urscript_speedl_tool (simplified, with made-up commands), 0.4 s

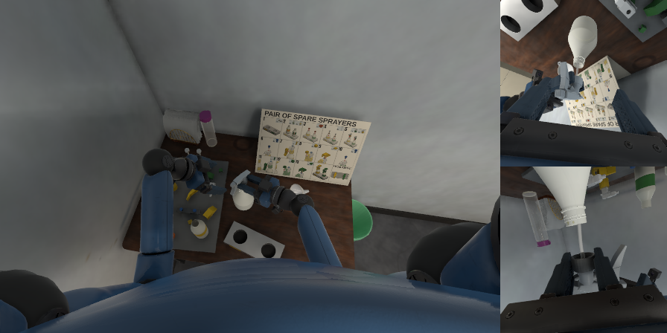R -24 780 358, -85 22 48, -50 -1 -87, 32. L -111 715 342, 55 81 21, -36 0 93, 93. Base. Camera 990, 0 88 47, 100 0 0

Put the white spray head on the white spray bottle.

right: speedl(in_tool([0.061, 0.002, 0.014, 0.01, 0.01, -0.05]), a=5)
right: rq_move(254)
left: speedl(in_tool([0.000, 0.000, 0.000, 0.00, 0.00, 0.00]), a=5)
left: rq_move(2)
set_base([0.000, 0.000, 0.000])
